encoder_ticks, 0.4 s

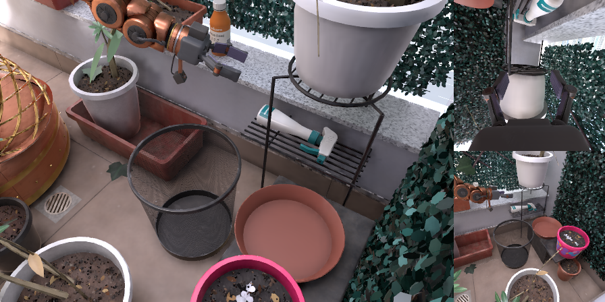R joints 26 23 -13 23 25 -17 -8, 806 -255 452, 85 -42 -32, 39 91 -14, 78. Torso joints 219. Camera 651 -895 919, 12 65 -75, 98 -20 -1
2345,2308,1906,2306,2330,1856,1955,78,219

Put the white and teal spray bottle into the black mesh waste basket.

2355,2332,1900,2295,2300,1828,1999,78,219
